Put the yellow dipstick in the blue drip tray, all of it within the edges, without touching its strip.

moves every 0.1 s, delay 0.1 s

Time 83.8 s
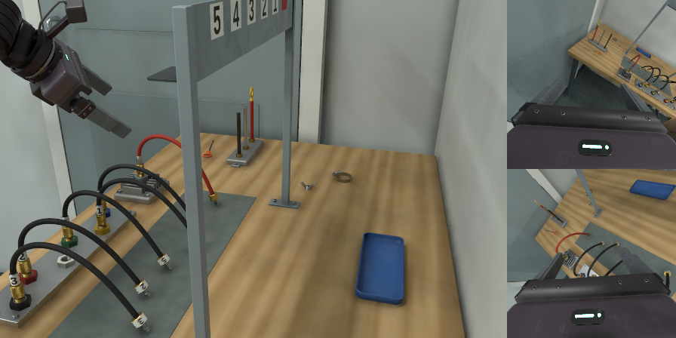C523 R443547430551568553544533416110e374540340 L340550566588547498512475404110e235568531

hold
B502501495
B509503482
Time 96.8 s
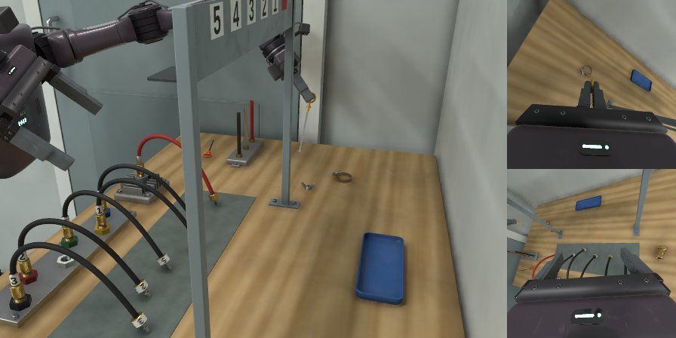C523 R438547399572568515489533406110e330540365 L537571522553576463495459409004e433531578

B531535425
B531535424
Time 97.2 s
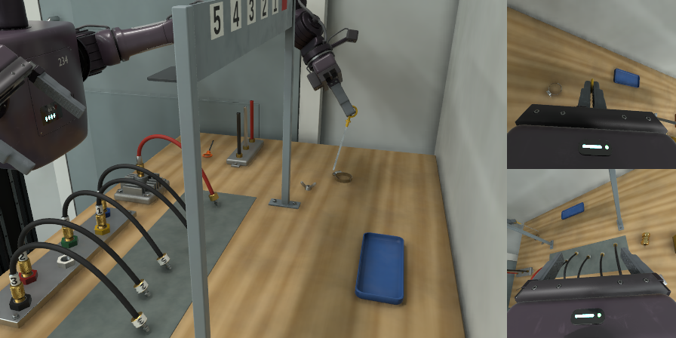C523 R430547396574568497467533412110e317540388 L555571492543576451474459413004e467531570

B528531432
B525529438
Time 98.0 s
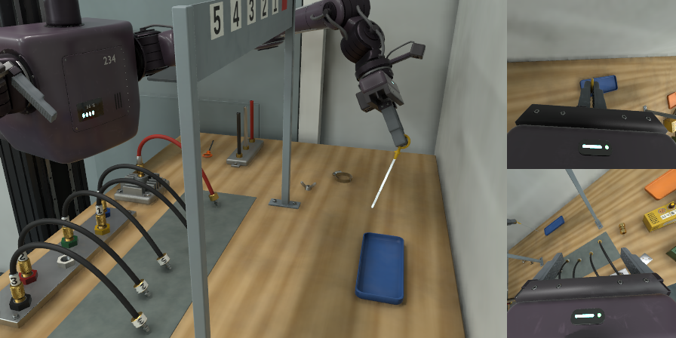C523 R419547393570568477443533424110e308541418 L566571450528576441450459423004e504531551

hold
hold
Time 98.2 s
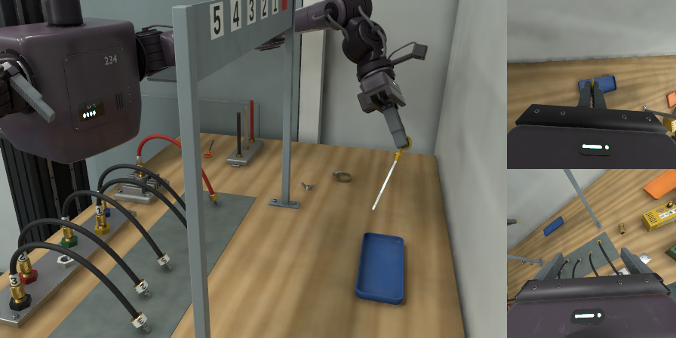C523 R419547393570568477443533424110e308541418 L566571450528576441450459424004e504531551

hold
hold
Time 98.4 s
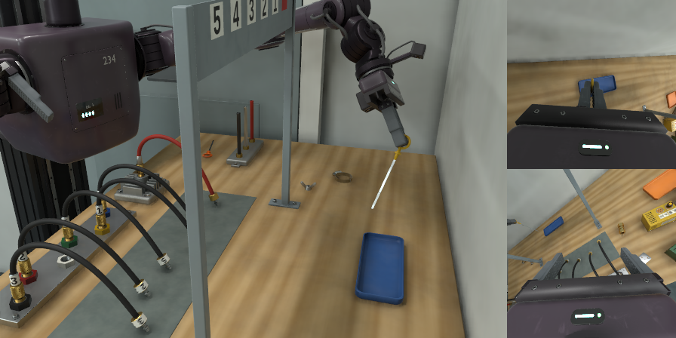C523 R419547393570568477443533424110e308540418 L565570450528576441450459424004e504531551

L499505500498496504500
L498510498496491509500
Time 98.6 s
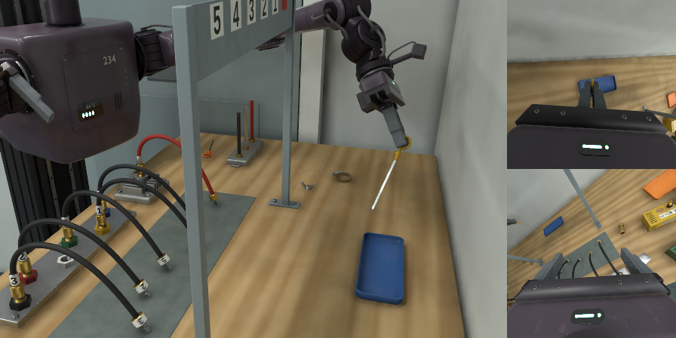C523 R419547393570568477443533424110e308540418 L565572450527576441453457423004e504532551

L497515497495487514500
L496519496494484518500
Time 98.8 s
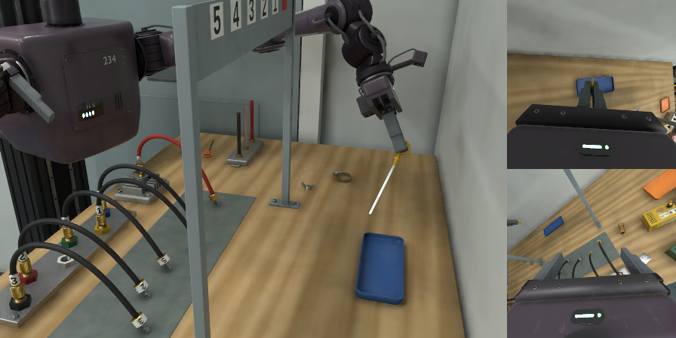C523 R419547393570568477443533424110e308540418 L565575449525577441466450421004e504534549

L496521494494483519500
L496521494494483518500
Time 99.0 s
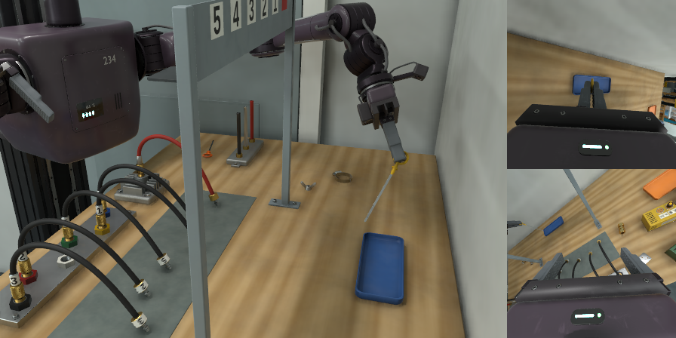C523 R419547393570568477443533424110e308540418 L564580448522577440485442420004e504537547

L496520493493482518500
L496519493493482519500
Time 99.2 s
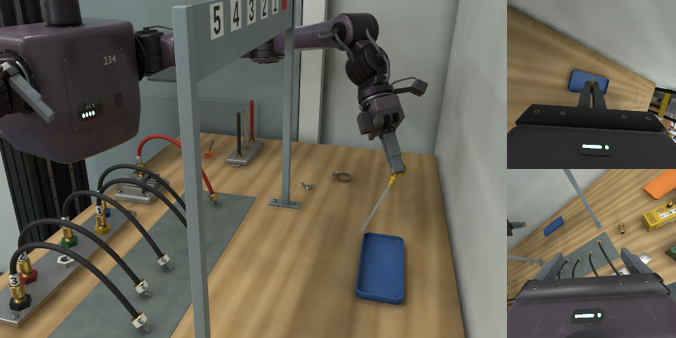C523 R419547393570568477443533424110e308540418 L563585446519577439504437422004e505541546

L496519492493483519500
L495519491493483518500
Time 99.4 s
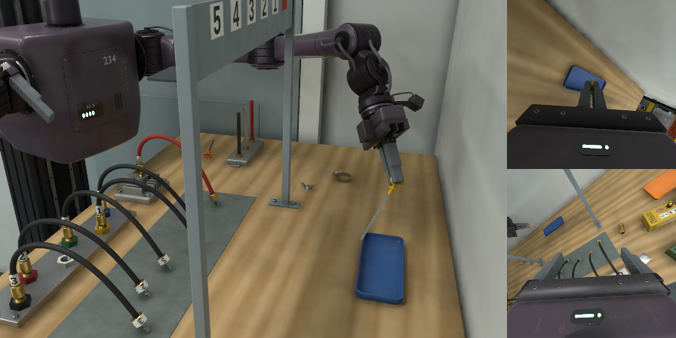C523 R419547393570568477443533424110e308540418 L563589444516576437524436427004e505544544

L495518490494482518500
L494517489494482519500
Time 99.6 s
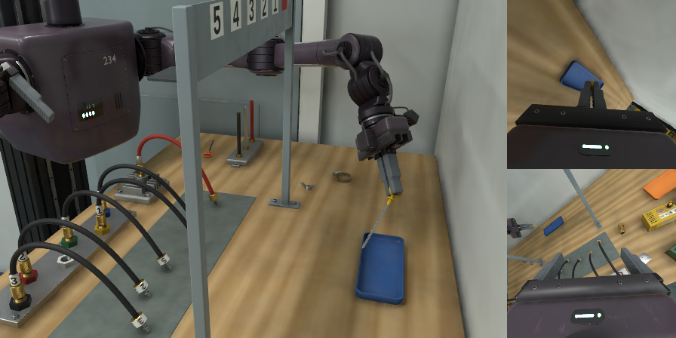C523 R419547393570568477443533424110e308540418 L562593441514576436543437435004e504548542

L493517489493483519500
L493517490493483518500
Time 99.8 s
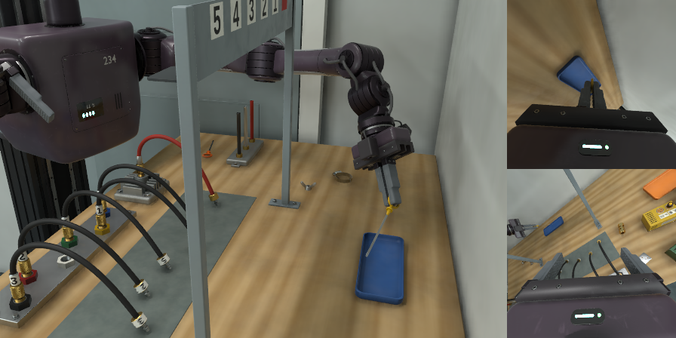C523 R419547393570568477443533424110e308540418 L560597438511574434560442445004e504551541

L493517490493483518500
L493517491493483518500
